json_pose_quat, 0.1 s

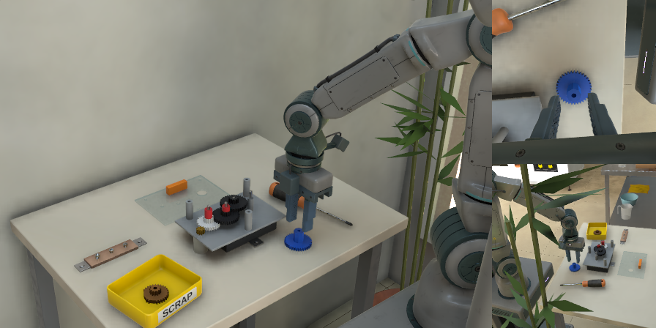R 337 141 906, -1 1 -100, -100 -4 0, 33. Camera -422 875 1617, 68 -54 -49, -61 -79 2
{"arm": {"position": [0.337, 0.141, 0.906], "rotation": [0.000, -0.720, 0.694, 0.004], "gripper": 0.033}}

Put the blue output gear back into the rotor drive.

{"arm": {"position": [0.336, 0.141, 0.898]}}
